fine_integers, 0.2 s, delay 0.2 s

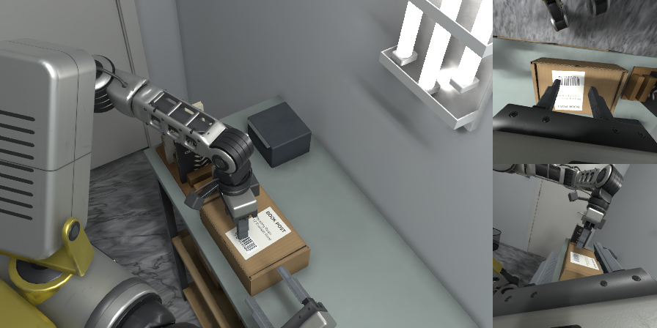R 273 -229 164, 37 93 2, 75 -31 59, 70. L 371 -84 129, -1 -2 -100, 52 86 -2, 54. Base. Camera -115 -482 1073, 50 38 -77, 59 -81 -1
27259,-22855,16374,-12016,-15394,-19216,6964,37108,-8389,12921,-8415,-30248,383,5364,0,0,0

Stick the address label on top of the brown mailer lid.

27272,-22824,16367,-11999,-15385,-19230,6964,37707,-1412,18773,-6693,-30353,1771,6962,-5,3,0
